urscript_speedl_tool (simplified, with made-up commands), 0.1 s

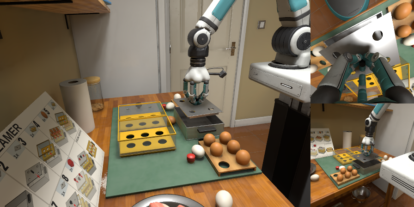R 158 321 788, -1 100 -1, -93 -1 -36, 9, tips 0 -11 146, 11 -3 146, 7 11 146, -8 11 146, -12 -4 146. Base. Camera 459, -2 38 92, 100 4 0

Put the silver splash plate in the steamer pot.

speedl(in_tool([-0.022, -0.020, 0.058, 0.02, -0.07, 0.11]), a=5)
rq_move(221)
set_thumb([0.000, 0.000, 0.000])
set_index([0.000, 0.000, 0.000])
set_middle([0.000, 0.000, 0.000])
set_ring([0.000, 0.000, 0.000])
set_little([0.000, 0.000, 0.000])
set_base([0.000, 0.000, 0.00])
